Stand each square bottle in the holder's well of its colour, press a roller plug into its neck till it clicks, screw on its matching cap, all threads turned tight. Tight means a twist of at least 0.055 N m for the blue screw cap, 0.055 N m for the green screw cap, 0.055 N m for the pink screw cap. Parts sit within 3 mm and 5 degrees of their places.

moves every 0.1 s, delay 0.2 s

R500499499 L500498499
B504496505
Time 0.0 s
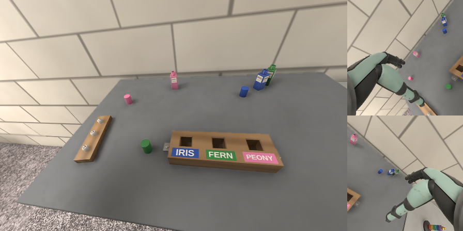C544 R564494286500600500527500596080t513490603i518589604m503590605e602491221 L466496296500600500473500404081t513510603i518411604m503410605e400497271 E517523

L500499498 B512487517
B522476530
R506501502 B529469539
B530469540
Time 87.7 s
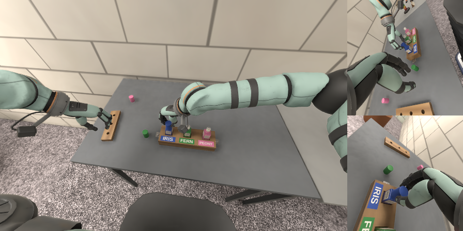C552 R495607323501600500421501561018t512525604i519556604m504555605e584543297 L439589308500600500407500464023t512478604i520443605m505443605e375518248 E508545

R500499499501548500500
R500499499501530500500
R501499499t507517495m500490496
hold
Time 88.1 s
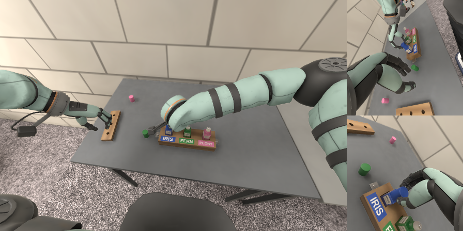C552 R494606323499600501489499599018t507525604i519555604m505555605e568539300 L439589308500600500407500464023t512478604i520443605m505443605e375518248 E508545

R503499499500501500500t510517495
hold
hold
R500499499500498500500t507513496i499496499m500492497
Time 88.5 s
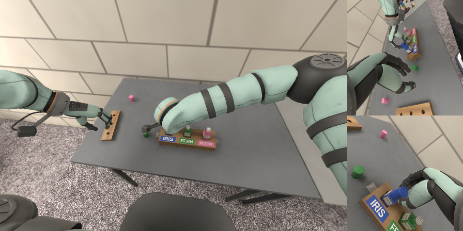C552 R495606323500600501493499600017t508525604i520555604m505555605e568539300 L439589308500600500407500464023t512478604i520443605m505443605e375518248 E508545

R501499499500495500500t502504499i500499500m500497499
Rt500499500i500501500m500501500
R501499499500499500500t500499500i500501500
Rt500498500i500502500m500502500
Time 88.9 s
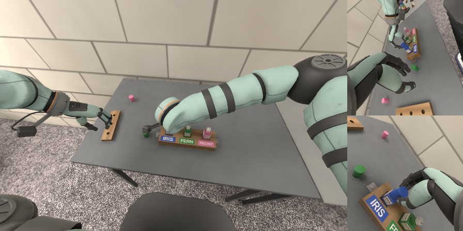C552 R495606323500600501489499599018t508524604i520555604m506555605e569539300 L439589308500600500407500464023t512478604i520443605m505443605e375518248 E508545

Rt500498500i500502500m500503500
Rt501493500i500506500m500506500
Rt503494500i500506500
Rt504495501i500504501m500504500
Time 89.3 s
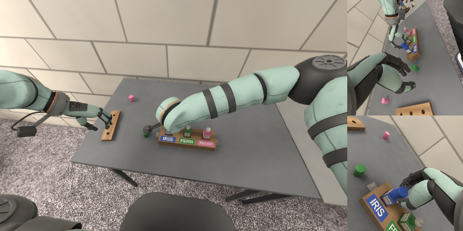C552 R495607322500600501489499599023t508522604i520558604m505558605e569539299 L439589308500600500407500464023t512478604i520443605m505443605e375518248 E508545

hold
hold
R501496499t501500500 L502500499t500503500i500497500m500497500
R503484498t501500500 L508506503500496500500t500508500i500492500m500492500
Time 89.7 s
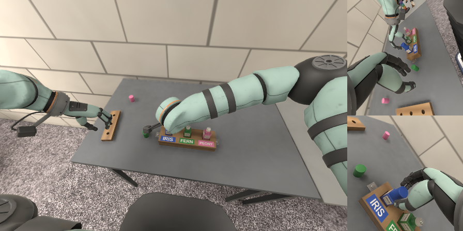C552 R495607322500600501489499599034t511516604i520563605m505563605e569539299 L439589308500600500407500464023t512478604i520443605m505443605e375518248 E508545

R508473496500499500500 L516514507500492500500t500508500i500492500
R522474490500494500500 L524521511500489500500
R537481485500487500500 L531526515500486500500
R545488482500481500500 L534528516501485500500
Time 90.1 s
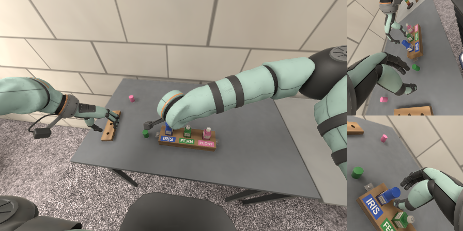C552 R497599321500600501487499599034t512516605i520562605m505563605e571535299 L444594310500600499410499457036t512485604i520436605m505436605e374522252 E508545

R548493481500477500500 L535528517502485500500
R548495480499475499500 L534528517501484500500
R548495480499474499500 L532527515501484500500
R547495480500475500500 L525525511501487501500
